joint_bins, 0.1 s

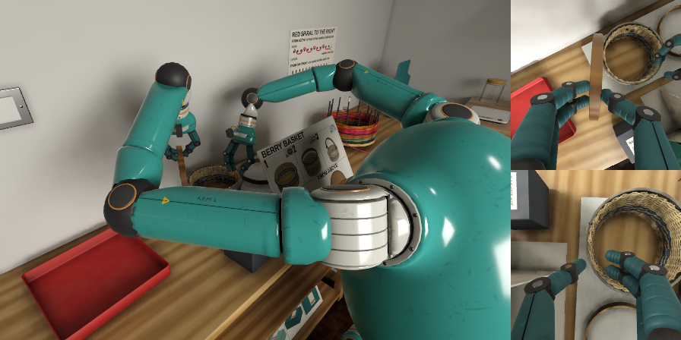R joints 121 42 -103 72 133 -60 34, 573 3 142, -6 39 -92, 99 13 -1, 26, tips 0 -22 146, 12 21 146, -12 21 146. L joints 89 58 -34 96 -105 100 -67, 592 190 260, 35 -15 -92, -46 -89 -3, 11, tips 0 14 145, 12 -15 146, -12 -15 146. Torso joints 425. Base. Camera -58 541 609, 62 -61 -50, -71 -71 0

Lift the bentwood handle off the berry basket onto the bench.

132 129 120 131 127 138 154 53 128 128 128 128 128 128 128 128 128 128 135 123 134 127 129 150 0 128 128 128 128 128 128 128 128 128 129 128 128 128
